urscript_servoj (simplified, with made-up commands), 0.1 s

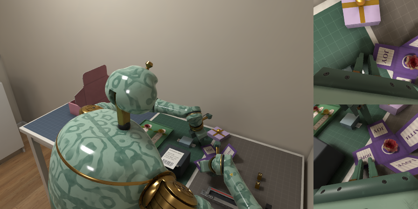R joints 61 38 -65 116 -142 66 -12, 496 -28 17, 32 63 -71, 89 -46 0, 15. L joints 88 27 -85 89 -146 92 18, 607 101 16, 34 -6 -94, -31 -95 -5, 15. Torso joints 248. Base. Camera -163 -506 779, 53 69 -49, 80 -61 1
right: servoj([1.0637, 0.6647, -1.1327, 2.0246, -2.4723, 1.1475, -0.2026])
right: rq_move(220)
left: servoj([1.5403, 0.4652, -1.4755, 1.5586, -2.5397, 1.6020, 0.3199])
left: rq_move(221)
set_torso([0.248])
set_base([0.000, 0.000, 0.0000])

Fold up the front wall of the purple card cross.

right: servoj([1.0625, 0.6592, -1.1414, 2.0088, -2.4692, 1.1493, -0.2109])
left: servoj([1.5284, 0.4778, -1.4386, 1.5523, -2.4963, 1.5835, 0.3033])
left: rq_move(222)
set_base([0.000, 0.000, 0.0002])
